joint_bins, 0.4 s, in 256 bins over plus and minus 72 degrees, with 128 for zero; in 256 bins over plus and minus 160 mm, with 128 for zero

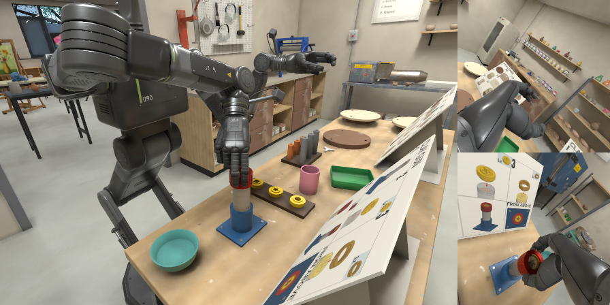R joints 105 13 -110 99 78 -101 142, 466 -81 965, 0 -1 -100, 52 -86 0, 47, tips 16 16 124, 24 77 125, 6 78 125, -10 40 60, -21 39 54. L joints 26 16 24 132 23 -72 73, 499 352 1180, 86 -49 -16, -51 -84 -15, 58, tips 15 -10 124, 24 -83 125, 6 -83 125, -10 -40 66, -21 -39 60. Torso joints 303. Base. Camera 739 -473 1247, -56 71 -42, 80 60 -4

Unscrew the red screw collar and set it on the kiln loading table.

133 140 124 146 110 149 97 86 126 124 129 128 129 128 128 130 129 128 129 126 128 129 127 123 137 128 126 144 134 114 154 128 128 128 128 128 128 128 128 128 128 128 128 128 128 128 127 128 128 128
